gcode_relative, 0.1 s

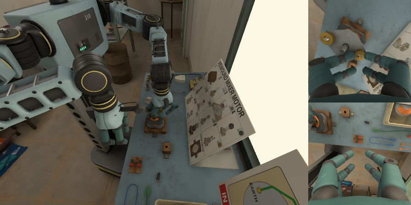R 403 -298 251, 0 0 -100, 37 -93 1, 24, tips 19 -20 131, 19 20 131, -19 21 131, -19 -20 131. L 467 -78 125, 0 0 -100, 72 69 0, 15, tips 19 15 110, 19 -16 110, -19 -14 109, -19 14 109. Base. Camera 611 -478 619, -29 65 -70, 94 34 -7

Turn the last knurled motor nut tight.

T1 G91 G1 X0.0 Y0.0 Z0.0 A0.0 B0.0 C0.0 S24.3
T2 G91 G1 X2.3 Y2.9 Z0.4 A0.0 B0.0 C10.0 S7.6
